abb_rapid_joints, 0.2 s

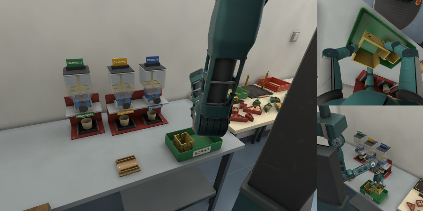R joints 50 -6 110 -35 -84 -122, 223 -265 139, -1 0 -100, 36 93 0, 74, tips 0 -41 152, 41 24 152, -41 24 152. Torso joints 798. Base. Camera -94 402 611, 60 -64 -49, -71 -70 4
MoveAbsJ [49.7,-6.0,110.2,-34.7,-83.8,-121.6], vmax, fine, tool0;
g_MoveTo 74.2;
Set_thumb [0.0,-40.5,151.5];
Set_index [41.4,23.9,152.4];
Set_middle [-41.5,24.0,152.3];
Set_torso [798.4];
Set_base [0.0,0.0,0.0];

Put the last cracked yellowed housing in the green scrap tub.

MoveAbsJ [49.9,-6.2,109.4,-34.8,-83.0,-121.0], vmax, fine, tool0;
g_MoveTo 59.7;
Set_thumb [0.0,-36.3,150.6];
Set_index [20.4,14.9,147.4];
Set_middle [-20.5,14.9,147.3];
Set_base [0.1,0.0,0.0];
